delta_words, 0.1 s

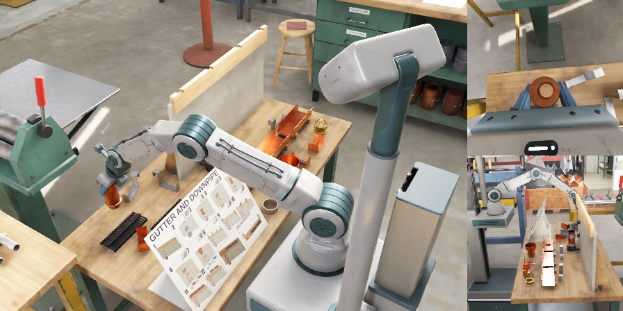R -475 1072 1147, -43 86 27, 53 0 85, 49. Base. Camera 1211, -2 64 77, 100 4 0

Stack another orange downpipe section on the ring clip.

R right 31 up 26 away 9 tipaway 0 close 11
